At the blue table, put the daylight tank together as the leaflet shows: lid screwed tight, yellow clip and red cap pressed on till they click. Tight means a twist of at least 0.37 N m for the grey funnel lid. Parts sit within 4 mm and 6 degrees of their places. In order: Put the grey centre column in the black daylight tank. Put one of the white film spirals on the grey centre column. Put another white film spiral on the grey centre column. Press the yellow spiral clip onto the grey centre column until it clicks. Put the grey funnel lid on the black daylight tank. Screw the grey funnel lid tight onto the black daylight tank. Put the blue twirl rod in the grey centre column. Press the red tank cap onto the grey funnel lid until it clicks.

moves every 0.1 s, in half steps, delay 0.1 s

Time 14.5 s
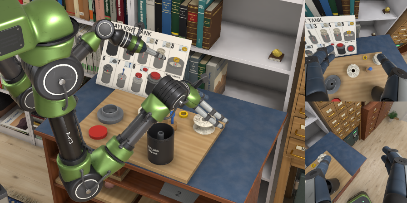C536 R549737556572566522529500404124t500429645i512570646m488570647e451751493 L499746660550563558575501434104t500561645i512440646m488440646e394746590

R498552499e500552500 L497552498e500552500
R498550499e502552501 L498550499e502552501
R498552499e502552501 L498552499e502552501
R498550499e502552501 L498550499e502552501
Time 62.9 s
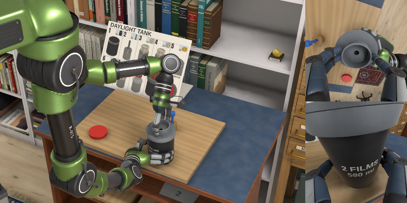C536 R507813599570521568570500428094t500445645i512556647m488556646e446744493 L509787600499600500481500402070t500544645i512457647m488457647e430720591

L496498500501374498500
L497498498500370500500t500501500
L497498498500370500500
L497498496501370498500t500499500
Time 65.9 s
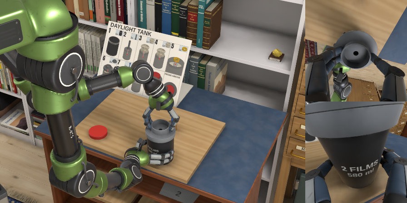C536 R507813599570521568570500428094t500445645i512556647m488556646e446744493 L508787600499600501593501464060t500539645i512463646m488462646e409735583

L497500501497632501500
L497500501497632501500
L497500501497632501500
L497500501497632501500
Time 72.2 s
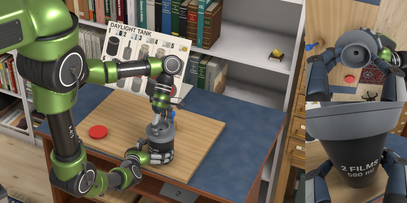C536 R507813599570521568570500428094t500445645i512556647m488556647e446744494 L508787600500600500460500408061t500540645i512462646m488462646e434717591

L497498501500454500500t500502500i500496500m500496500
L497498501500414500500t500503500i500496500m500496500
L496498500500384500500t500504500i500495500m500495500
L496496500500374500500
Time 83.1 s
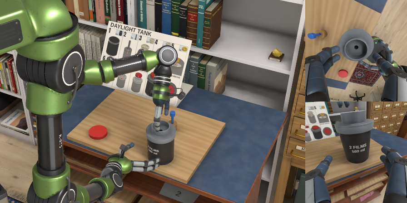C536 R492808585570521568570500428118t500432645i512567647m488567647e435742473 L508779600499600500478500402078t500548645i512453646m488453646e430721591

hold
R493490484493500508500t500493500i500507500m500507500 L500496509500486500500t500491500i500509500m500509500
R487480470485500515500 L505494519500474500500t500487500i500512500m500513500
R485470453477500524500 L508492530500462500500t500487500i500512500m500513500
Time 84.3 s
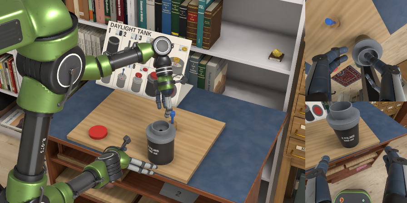C536 R488798567557560556570500428126t500425645i512574646m488574647e420735457 L512777612498600500531500405037t500527645i512473646m488473646e428721596

L510490540501450498500i500498501
L510492540501452498500
L510492540501452498500t500501500
L510492540503452499500
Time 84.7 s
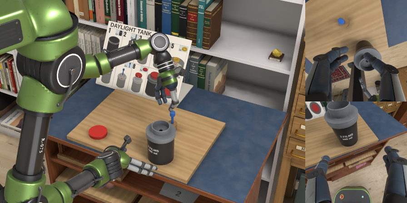C536 R488798566557561555569500428126t500425645i512574646m488574647e420735457 L515775620498600500560501420038t500528646i512473647m488473647e426721598

L511492538502450501500
L511492538502450501500
L511490538501450498500
L510490540501450498500
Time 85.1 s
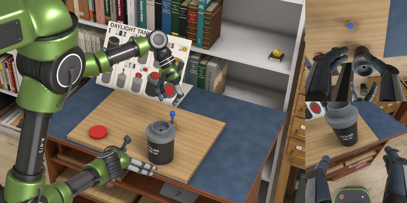C536 R488798566557561555569500428126t500425645i512574646m488574647e420735457 L517774627497600500581502441038t500528646i512473647m488473647e426721599

L510490540501452498500
L510492540502452501500
L510496540502450501500
L511504538503450499500
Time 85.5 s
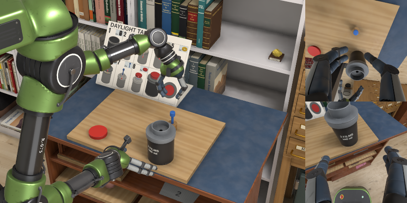C536 R488798566557561555569500428126t500425645i512574646m488574647e420735457 L519773634498600500594502466038t500528646i512473647m488473647e427720601

L509518537503452499500
L509550533503458499500
L506582526502466501500
L502602517501478498500
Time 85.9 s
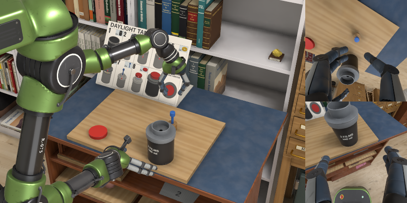C536 R488798566557561555569500428126t500425645i512574646m488574647e420735457 L521778640497600500600503493038t500528646i512473647m488473647e428718602

L500602509501490498500
L496574503
hold
hold
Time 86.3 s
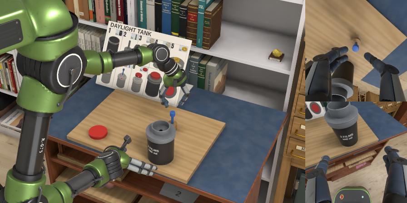C536 R488798566557561555569500428126t500425645i512574646m488574647e420735457 L521792642497600500600503500038t500528646i512473647m488473647e430716603

hold
hold
L499514497
L499530497
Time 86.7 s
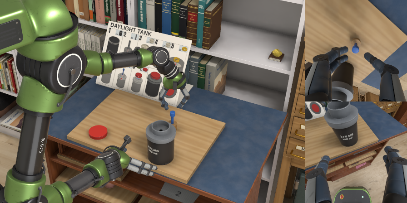C536 R487798566557561555569500428126t500425645i512574646m488574647e420735457 L521794642498600500600502499038t500528646i512473647m488473647e430716603

L499544497
L499544497
L497530498
L497514498
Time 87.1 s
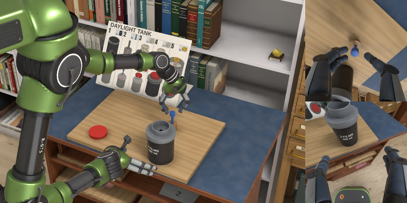C536 R488798566557561555569500428126t500425645i512574646m488574647e420735457 L522801641498600500600502499038t500528646i512473647m488473647e434711605

hold
hold
hold
Lt500495500i500505500m500505500
Li500506500
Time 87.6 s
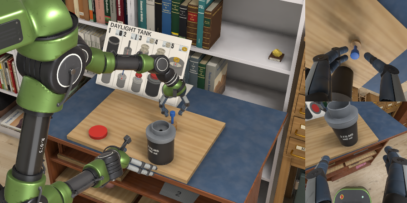C536 R487798566557561555569500428126t500425645i512574646m488574647e420735457 L521802641498600500600502499038t500528646i512473647m488473647e435711605

Lt500495500i500506500m500506500
Lt500495500i500506500m500506500
Lt500495500i500506500m500506500
Lt500495500i500506500m500506500
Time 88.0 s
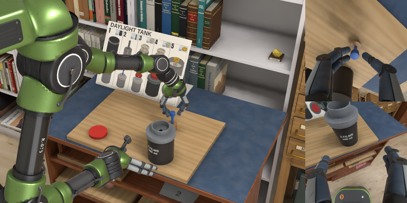C536 R488798566557561555569500428126t500425645i512574646m488574647e420735457 L521802641498600500600502499025t500522646i512480647m488480647e435711605

Lt500495500i500506500m500506500
Lt500495500i500506500m500506500
Lt500495500i500506500m500506500
Lt500498499i500502499m500502499
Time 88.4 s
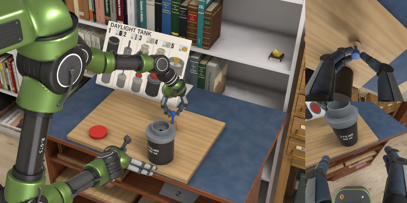C536 R488798566557561555569500428126t500425645i512574646m488574647e420735457 L521802641498600500600502499015t500517646i512486648m488486647e435711605

Lt500494498i500504498m500504498
Lt500491496i500506497m500506497
L498492499t500490496i500507497m500507497
L498464499i500508497m500508497
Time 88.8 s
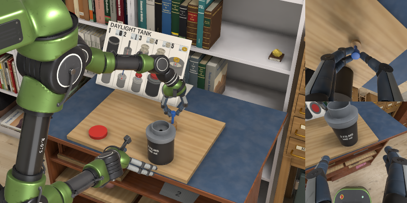C536 R488798566557561555569500428126t500425645i512574646m488574647e420735457 L521802641498600500600502499013t500516646i512486647m488486647e435711605

L498430499
L496394495500502500500
L492374489500504500500
L485374466500516500500
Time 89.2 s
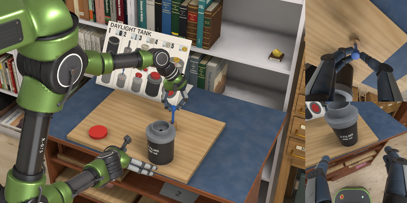C536 R488798566557561555569500428126t500425645i512574646m488574647e420735457 L522793641498600500600502499012t500516645i512486647m488487647e430716603

L479386443500528500500
L475410422499540502500
L472430411501546503500
L470446406499550502500
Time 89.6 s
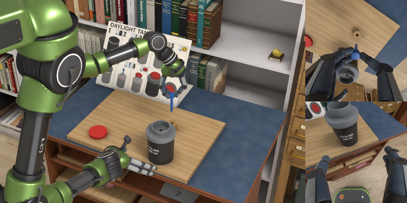C536 R488798566557561555569500428126t500425645i512574646m488574647e420735457 L518772632498600501599502483012t500516645i512486647m488487647e423724597

L471452404499550502500
L471454404499550502500
L471454404499550502500
L470454406499552502500
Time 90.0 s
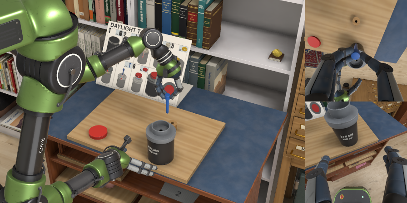C536 R488798566557561555569500428126t500425645i512574646m488574647e420735457 L514764616498600502590502456012t500516645i512486647m488487647e420728591

L471462408499550502500
L477488423499540502500
L483516445497528501500
L490524469497516501500
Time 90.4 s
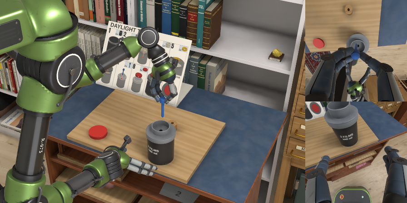C536 R488798566557561555569500428126t500425645i512574646m488574647e420735457 L510759602498600503575503434012t500516645i512486647m488487647e418730587

L496516486
hold
hold
hold
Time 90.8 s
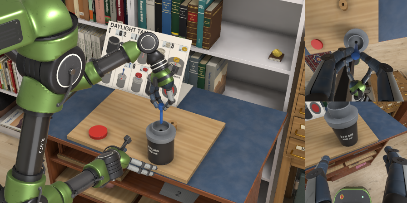C536 R488798566557561555569500428126t500425645i512574646m488574647e420735457 L509762599498600502572502430012t500516645i512486647m488487647e418730587

L496516500
L495534502
L493550501
L496556500
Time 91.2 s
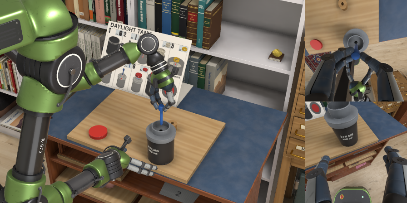C536 R488798566557561555569500428126t500425645i512574646m488574647e420735457 L509765599498600502572502430012t500516645i512486647m488487647e417731586

L496558500
L498556499
L498556499
L498556499
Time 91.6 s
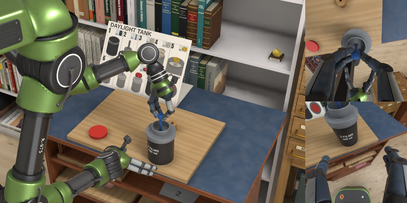C536 R488798566557561555569500428126t500425645i512574646m488574647e420735457 L509775599498600502572502430012t500516645i512486647m488487647e415732586

L498556499
L497552501
L496536500
L496520500
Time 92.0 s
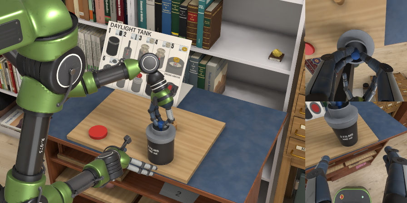C536 R488798566557561555569500428126t500425645i512574646m488574647e420735457 L509785599498600502572502430012t500516645i512486647m488487647e414732586

hold
L498500499
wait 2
Lt500496499i500504499m500504499
Lt500501500i500501500m500501500
